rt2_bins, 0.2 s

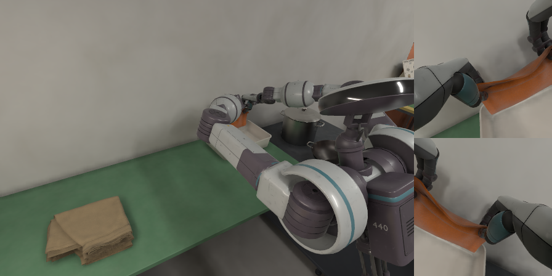R 1024 -343 189, 34 0 -94, 94 1 34, 2, tips 23 50 151, 28 74 154, 6 71 153. L 1021 -139 189, 33 0 -94, -94 0 -33, 4, tips 23 -48 151, 29 -73 155, 5 -72 154. Base. Camera -217 710 962, 72 -45 -53, -51 -86 3

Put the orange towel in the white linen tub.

0 131 129 114 128 128 128 255 128 128 128 128 128 128 128 128 128 130 128 114 127 130 128 255 128 128 128 128 128 128 128 128 128 128 128 128
